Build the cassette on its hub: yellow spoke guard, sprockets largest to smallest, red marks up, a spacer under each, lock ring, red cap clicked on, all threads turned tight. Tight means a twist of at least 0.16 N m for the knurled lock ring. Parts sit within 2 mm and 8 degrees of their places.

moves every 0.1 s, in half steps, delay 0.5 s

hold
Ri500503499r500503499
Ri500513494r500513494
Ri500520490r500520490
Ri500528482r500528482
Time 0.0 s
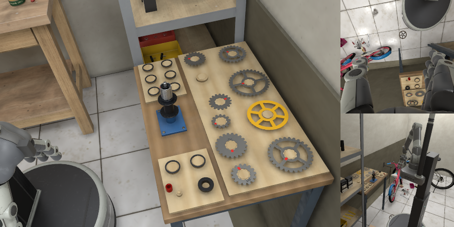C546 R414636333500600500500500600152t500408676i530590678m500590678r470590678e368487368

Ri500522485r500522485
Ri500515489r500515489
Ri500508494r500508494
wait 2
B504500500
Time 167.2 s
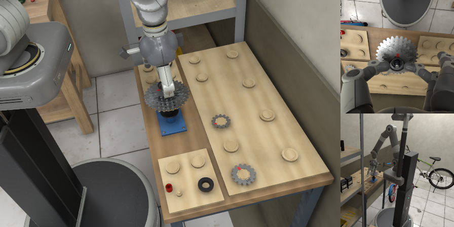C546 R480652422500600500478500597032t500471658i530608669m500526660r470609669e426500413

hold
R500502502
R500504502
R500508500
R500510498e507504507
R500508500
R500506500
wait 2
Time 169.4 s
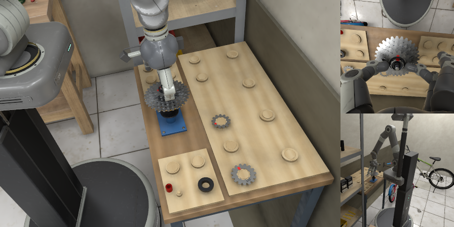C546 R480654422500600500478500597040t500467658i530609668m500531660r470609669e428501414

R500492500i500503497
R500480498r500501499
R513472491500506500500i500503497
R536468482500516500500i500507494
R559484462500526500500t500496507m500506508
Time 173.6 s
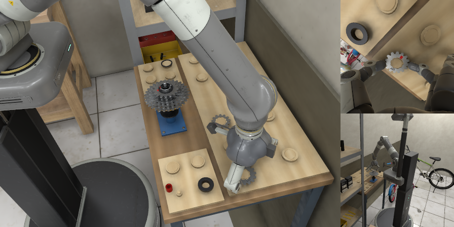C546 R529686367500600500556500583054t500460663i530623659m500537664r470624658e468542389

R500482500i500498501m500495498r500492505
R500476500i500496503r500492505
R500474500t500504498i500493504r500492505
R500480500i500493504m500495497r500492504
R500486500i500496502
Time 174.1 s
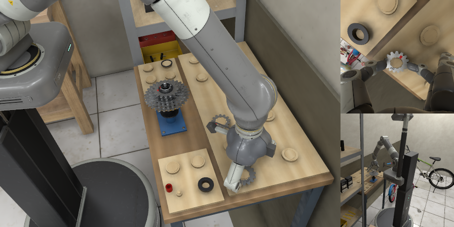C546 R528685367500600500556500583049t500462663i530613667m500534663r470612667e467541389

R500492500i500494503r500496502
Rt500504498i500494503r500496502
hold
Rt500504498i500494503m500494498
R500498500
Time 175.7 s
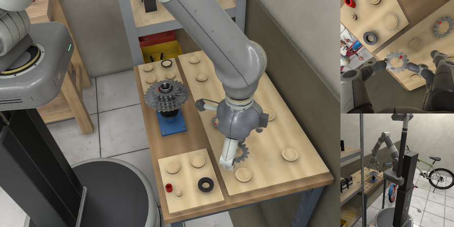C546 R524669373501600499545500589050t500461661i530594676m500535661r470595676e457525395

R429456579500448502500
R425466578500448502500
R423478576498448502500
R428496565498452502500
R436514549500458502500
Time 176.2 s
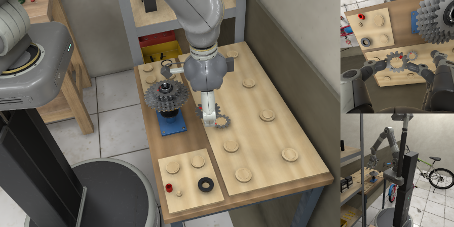C546 R507650398503600499497502600050t500461661i530594676m500534661r470595676e439508404

R456530531500472500500
R478536518500486500500
R491532507502494500500
R498520502
R498510500500500500500
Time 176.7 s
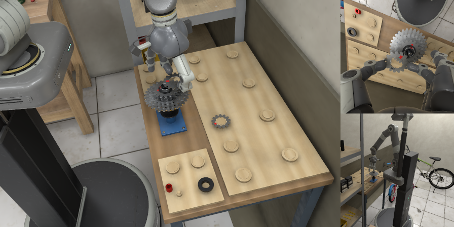C546 R486643418504600498449504586050t500461661i530594676m500534661r470595676e420498412

hold
hold
hold
hold
hold
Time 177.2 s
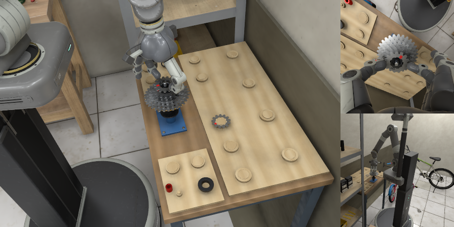C546 R480651423504600499437504578049t500461661i530594676m500534661r470595676e423499412

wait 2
R500502500
R500504500
R500504498
hold
R500502500
hold
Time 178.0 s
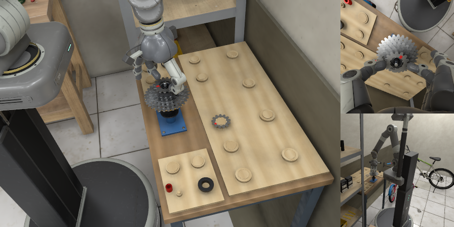C546 R480651423505600498437504578049t500461661i530594676m500534661r470595676e424499413

hold
hold
R498500500
hold
hold
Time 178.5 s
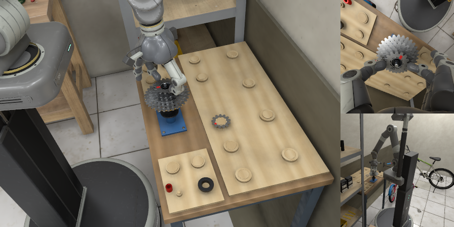C546 R480652423505600498437504578049t500461661i530594676m500534661r470595676e425500413

R500500498
hold
R500502500
hold
R500502500
R500504500
R500506500
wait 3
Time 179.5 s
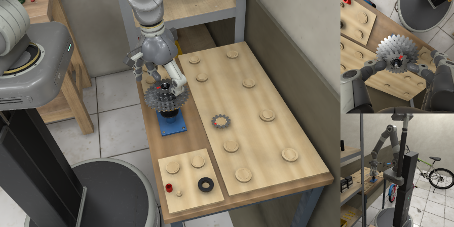C546 R480652423505600498437504578049t500461661i530594676m500534661r470595676e425500413

R500498500i500503499m500495498r500503499
R500496500t500502500i500514493m500498501r500514492
R500494500t500501499i500521487m500502503r500523486
R500492500t500499501i500524484m500503504
R500484500502500504500i500518488m500503503r500516489
R500476504503498508500i500512491m500502502r500511491
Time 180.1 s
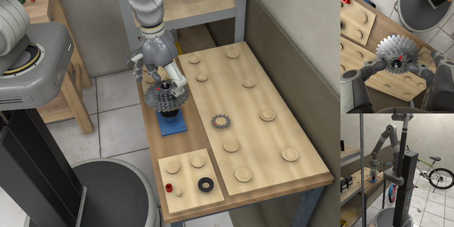C546 R480653423505600498437504578049t500461661i530594676m500534661r470595676e426500412

R501474526503484508500r500507494
R502480555502466504500t500503496m500496495
R499506580500450500500t500503497i500501499m500497499
R497532598500440500500t500506497i500499501m500493499r500499500
R496548606500434500500t500501499i500501499m500499500r500502498
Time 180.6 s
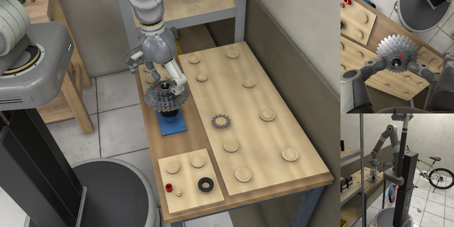C546 R480651423503600499437503578053t500461662i530620661m500537664r470618663e424499412

R494552606500432500500t500502501i500499500m500494497r500501499
R492550606500434500500t500504500i500496503m500491495r500499501
R492550606502434498500t500498501i500503497m500502498r500505496
R493552604502434498500t500498498i500503497
R493550602502436500500i500508493r500505496e551548562
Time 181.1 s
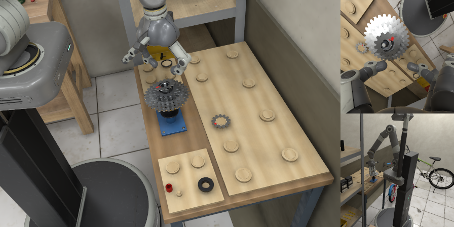C546 R480650440500600500413500550048t500463660i530623659m500535663r470622660e428501415

R494548594502440500500r500504496e544546561
R495546580500448498500r500502498e536546552
R495540562500460498500e530540542
R497534546502470498500i500505496e523532533
R499526526502484498500e514522522
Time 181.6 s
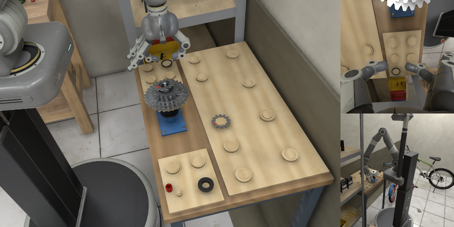C546 R478665469500600499401500487042t500465659i530618662m500531660r470621660e446512427

R499520508i500503497e509514513
R500510502502500500500e503506506
Re500500502
hold
R500498498
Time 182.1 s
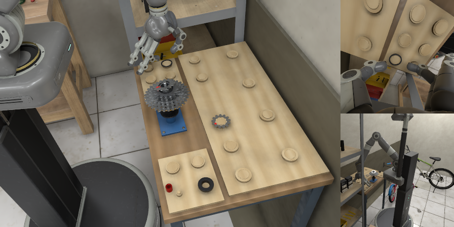C546 R477677490500600499417500444047t500463658i530622659m500534660r470625657e457525441

hold
hold
hold
R500512500
R500522500500502500500
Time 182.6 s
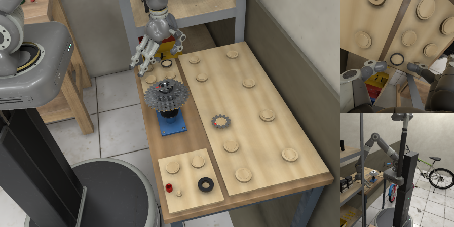C546 R476680491500600500418500442047t500463658i530625657m500534660r470625657e458527443

R500524500
R500522500
R500518500
R500512500
R500506500
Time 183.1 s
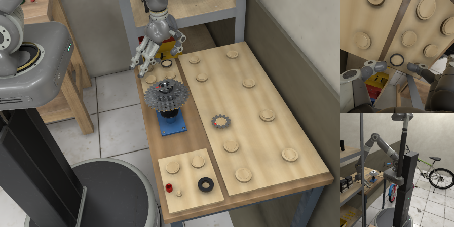C546 R476682491500600500418500443047t500463658i530625657m500534660r470625657e458527443

R500504500
hold
hold
Rt500504500m500496500
Rt500510500m500495500
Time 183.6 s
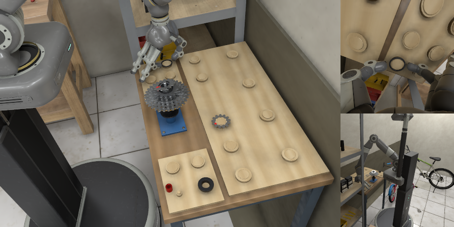C546 R477687491500600500418500443047t500463658i530625657m500534660r470625657e460531446

Rt500510500m500495500
Rt500506500m500495500
Rt500499500m500499500
Rt500499499i500498502m500496498r500498502
R500500498t500501499i500493506m500494498r500494505
R500498498m500495498r500493506
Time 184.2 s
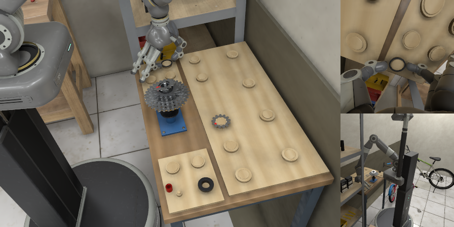C546 R477687491500600500418500443042t500466658i530625657m500531660r470625657e460531447

R500494500t500503499i500492506r500493506
R498488500t500503499i500492506m500496499r500493506
R498482500t500503499i500492506
R500476500i500493505r500498501
R502474500t500503499i500495503
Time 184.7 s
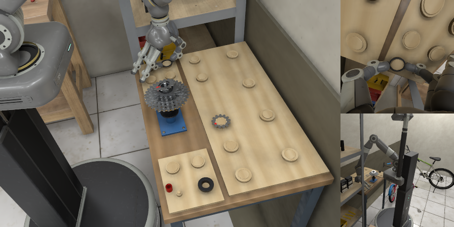C546 R477687491500600500418500443035t500469658i530623658m500529660r470623658e460531446

R500478500m500496499
R500484500
hold
hold
hold
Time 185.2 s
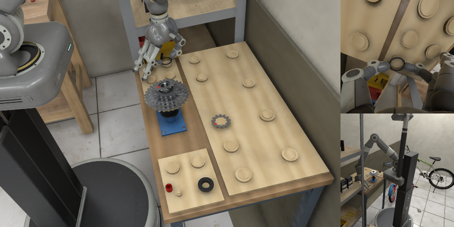C546 R476683491500600500418500443033t500470658i530611667m500527660r470614666e459528444

R500490496500504500500
R500476486500508500500
R500464464500518500500
R503456440500530500500
R505450418500540500500
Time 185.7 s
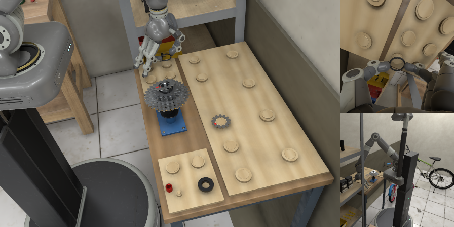C546 R477679491500600500418500443033t500470658i530608669m500527660r470609669e457526443

R505444402500548500500
R506442394500552502500
R506444390500554502500
R506446390498554502500
R504446392498554502500
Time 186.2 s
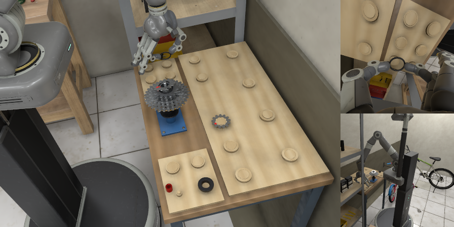C546 R477672483500600500410500456033t500471658i530608669m500527660r470609669e453519436

R504446392500554502500
R506448394500552502500
R505462402498548500500t500503499i500499501m500495498
R505480414498542500500
R505510440498528502500
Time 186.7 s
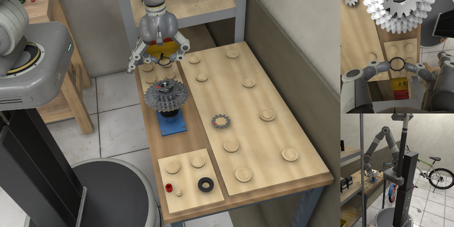C546 R478656454500600500400500504033t500471658i530608669m500527660r470609669e436505418

R502536468498514502500t500504499i500498501r500505497
R501536488i500497502r500504497
R500524498
hold
Ri500498501m500494498r500498501
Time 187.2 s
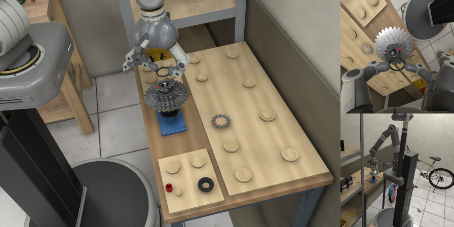C546 R479645427501600501413500550033t500471658i530608669m500527660r470609669e420498410

Rt500503499i500500499m500495498r500497502
hold
Ri500503498r500498501
hold
hold
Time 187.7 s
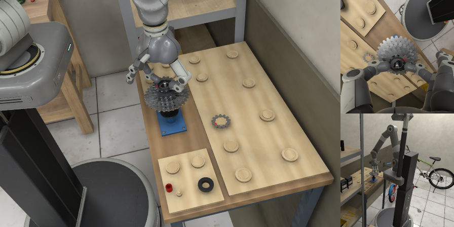C546 R480652422500600500417500555033t500471658i530605671m500527660r470613667e426501408

R500502500i500501500r500499501
R500504500
R500506500
R500510500
R500510500r500501499
R500500500
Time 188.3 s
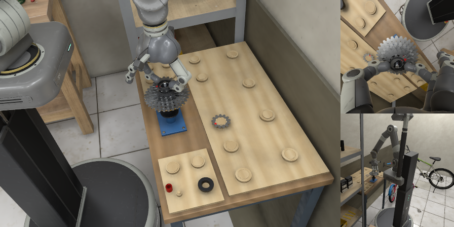C546 R480652422500600500417500555033t500471658i530607670m500527660r470609669e426501408

hold
Rr500499500
hold
hold
hold
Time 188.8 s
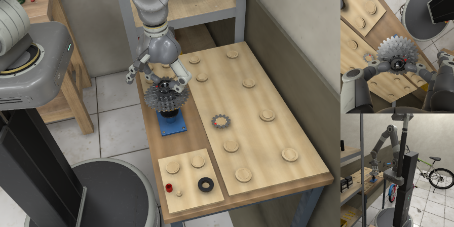C546 R480652422500600499417500555033t500471657i530608670m500528659r470608670e427501408

R498498500
R498496500
R500496500
hold
hold
hold
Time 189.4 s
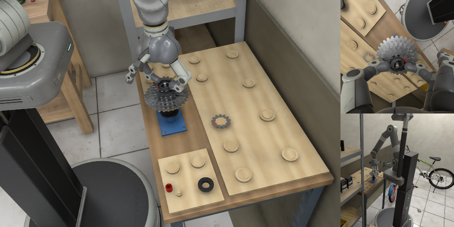C546 R480652422500600500417500555033t500471657i530608670m500528660r470608669e427501408

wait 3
R500502500
R500506500
R500508500
R500506500
hold
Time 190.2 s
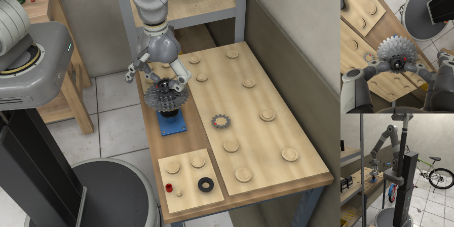C546 R480651422500600500417500555033t500471658i530608670m500528660r470608669e426500408

R500506502
hold
R498506502
R498506500
hold
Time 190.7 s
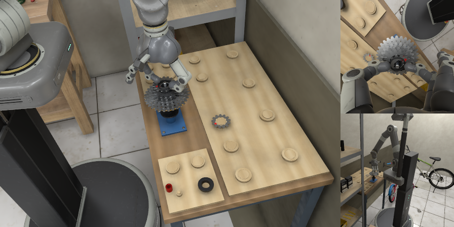C546 R480652422500600500417500555033t500471657i530608670m500528660r470608669e427501408

R498506498
hold
hold
R500508498
hold
R500500500
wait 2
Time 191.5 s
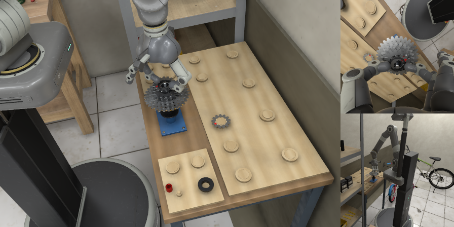C546 R480652422500600499417500555033t500471657i530608670m500528660r470608669e427501408

hold
hold
hold
R500496500
R500492500
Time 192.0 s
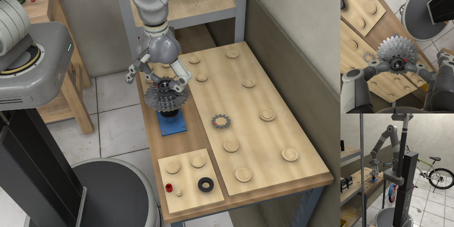C546 R480652422500600499417500555033t500471657i530607670m500528660r470608669e427501408

R500492500
hold
hold
hold
hold
hold
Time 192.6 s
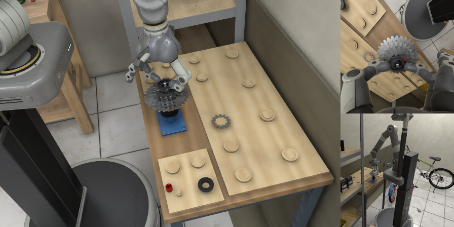C546 R480651422500600500417500555033t500471658i530607670m500528660r470608669e426500408

hold
R500504500
R498508500
R498508500
R500506500
hold
R498504500
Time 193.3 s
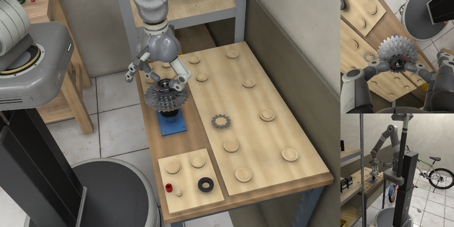C546 R480651422500600500417500555033t500471658i530607670m500528660r470608669e425500408

hold
hold
R500504498
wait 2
R502504500
hold
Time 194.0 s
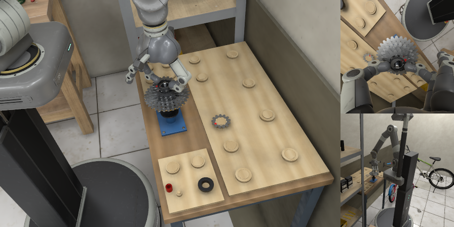C546 R480652422500600499417500555033t500471657i530607670m500528660r470608669e427501408

hold
R502504502
R500504502
hold
R498506502
hold
R496506500
hold
R498506498
hold
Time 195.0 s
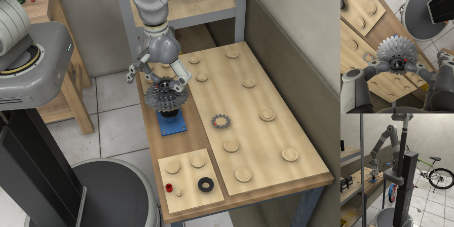C546 R480652422500600499417500555033t500471657i530607670m500528660r470608669e427501408

R500500500
R500502500
hold
hold
hold
hold
